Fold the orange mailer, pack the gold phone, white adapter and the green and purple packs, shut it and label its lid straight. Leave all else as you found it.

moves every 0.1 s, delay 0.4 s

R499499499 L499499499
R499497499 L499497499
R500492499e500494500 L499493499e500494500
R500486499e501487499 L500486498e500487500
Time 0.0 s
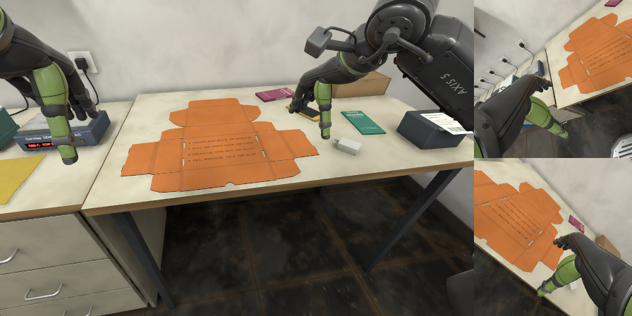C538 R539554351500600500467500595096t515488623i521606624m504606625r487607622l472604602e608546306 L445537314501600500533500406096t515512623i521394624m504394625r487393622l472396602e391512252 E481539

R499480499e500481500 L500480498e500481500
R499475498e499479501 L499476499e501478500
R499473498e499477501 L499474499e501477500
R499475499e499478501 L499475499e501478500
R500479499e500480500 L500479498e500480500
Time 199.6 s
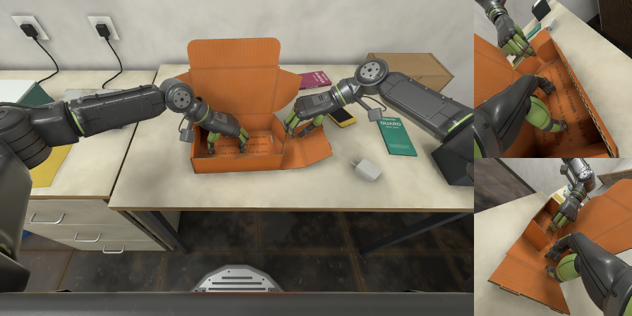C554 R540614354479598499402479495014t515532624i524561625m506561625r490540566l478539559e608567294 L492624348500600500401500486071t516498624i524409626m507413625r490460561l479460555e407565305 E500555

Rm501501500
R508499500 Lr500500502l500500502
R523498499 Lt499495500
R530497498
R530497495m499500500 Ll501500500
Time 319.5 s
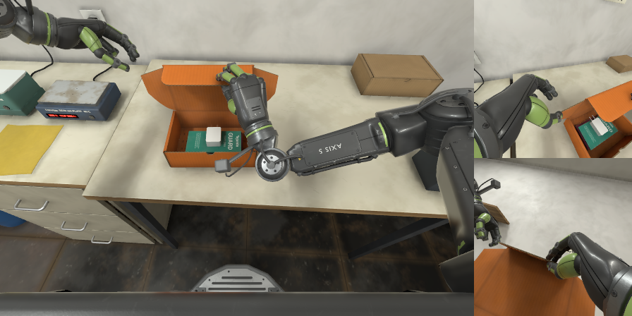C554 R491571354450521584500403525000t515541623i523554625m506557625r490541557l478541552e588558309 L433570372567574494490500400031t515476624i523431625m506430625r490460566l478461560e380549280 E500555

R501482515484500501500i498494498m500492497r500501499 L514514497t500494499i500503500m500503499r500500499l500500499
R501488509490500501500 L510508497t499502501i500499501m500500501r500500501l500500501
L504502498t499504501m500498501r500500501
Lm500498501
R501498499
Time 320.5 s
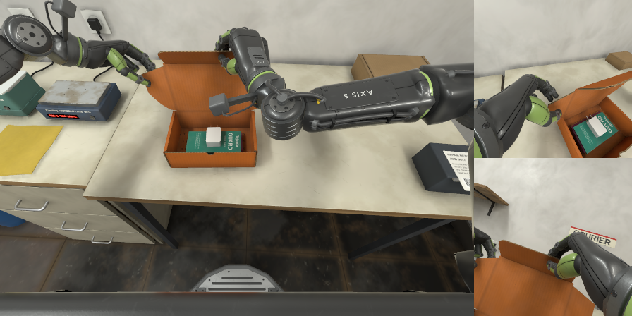C554 R491560360449550570500418558000t516542623i524556626m506554625r490543556l478541551e591543308 L442580371566574493490500400025t515473624i524433625m506433625r490460566l478461559e380553280 E500555

hold
hold
hold
Rt503523490i498488495m499489494r500500501 Lt500495500i500505500m500505500
Rt505531483i497483492m499485491
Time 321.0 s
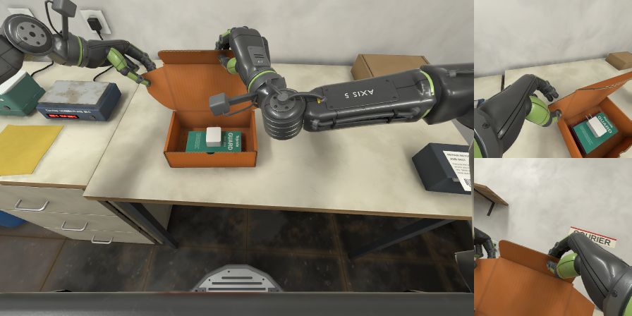C554 R491560360449550570500418558000t516542623i524556626m506554625r490543556l478541551e592543308 L442580371566574493490500400026t515474624i524433625m506433625r490460566l478461559e381553280 E500555

Rt505532482 Lt500495500i500505500m500505500
Ri495482492m500484491r500501500 Lt500496500i500505500m500505500
Rr500501499 Lt500496500i500505500m500505500
Lt500496500i500505500m500505500
Lt500496500i500506500m500505500
Lt500496500i500506500m500505500
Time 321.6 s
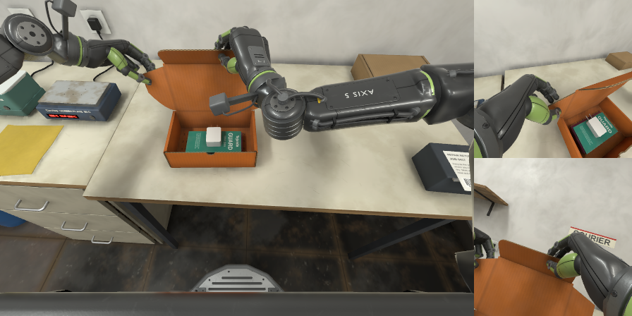C554 R491560360449550571500418558000t517543623i526556626m504553625r490543557l478541551e592543308 L442580371566574493490500400016t515469624i524438625m506438625r490460566l478461559e381553280 E500555

Lt500496500i500506500m500505500
Lt500496500m500504500
Rt504531482i502481491m501484490 L501499498500496500500t501493498i499505498m500503498
R501499499 L501499496500488500500t502479491i497511495m499509494r500500498l501500498
L500499494500482501500t504467483i495516492m498514491r500500497
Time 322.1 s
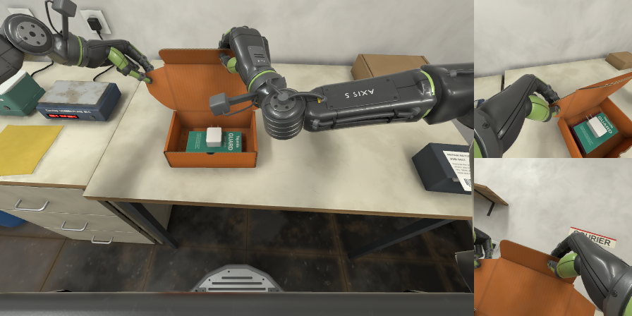C554 R491560360449550570500418557000t516544622i518556625m503553625r490543556l478541551e592543308 L442580371566574493490500400002t515463624i524446626m506446626r490460566l478461559e381553280 E500555

Rt503530483i502482492 L500498494501481501500t505465481i495518491m498516490l501500497
L500498494501481500500i497519491m498517490r500500497
L501498494500480499500r500500497l501500498
Rt499531482i494485493 L504499494500480499500i497518491m498518489l500500498
L505498494500481500500i497517492r500500497l500500498
